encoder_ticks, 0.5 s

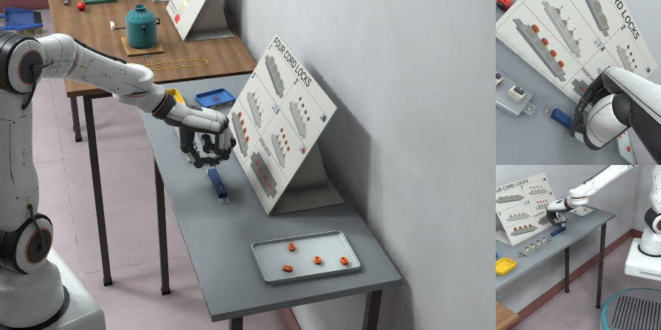R joints -27 4 122 -79 56 74, 589 96 48, 10 -27 -96, 91 -36 19, 0, tips 24 58 154, 26 75 157, 9 64 89, -14 61 79, -31 59 72. Torso joints 342. Base. Camera -268 -1226 1077, 49 68 -55, 82 -58 1
1738,2090,3432,1147,2682,2887,0,24,58,154,26,75,157,9,64,89,-14,61,79,-31,59,72,342,0,0,2048

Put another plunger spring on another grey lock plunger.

1655,2216,3258,1167,2906,2877,0,26,69,148,29,64,150,9,64,89,-15,62,79,-31,59,72,342,0,0,2048
